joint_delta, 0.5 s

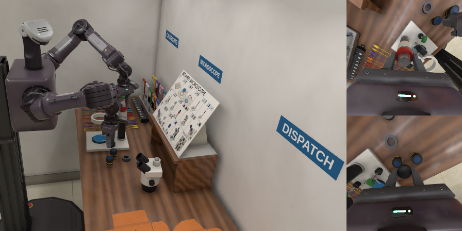R joints 119 36 -118 124 -68 14 24, 384 -128 112, 0 1 -100, -49 -87 0, 39. L joints 137 13 -124 99 -63 41 -68, 472 49 230, 0 0 -100, -86 -51 0, 46. Torso joints 654. Base. Camera 195 -1404 942, 33 83 -45, 94 -31 11

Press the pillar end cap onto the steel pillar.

R500500500499500500499485 L488501498504508482506485 B500500500
